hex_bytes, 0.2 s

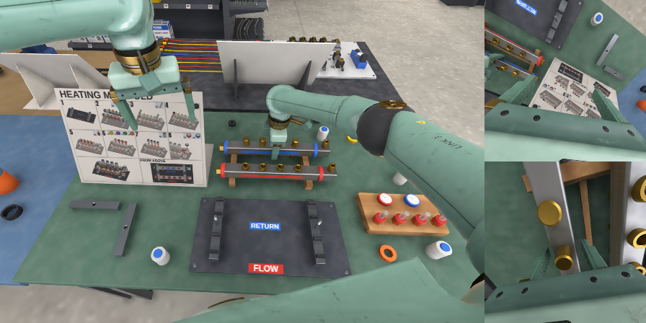R 111 585 506, 0 100 1, -4 1 -100, 60. L -168 315 356, 0 100 0, -97 0 -23, 110. Base. Camera 629, 0 79 61, 100 0 0

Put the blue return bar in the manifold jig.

7FF8088107F28027FED0E800800800800800800000800800800
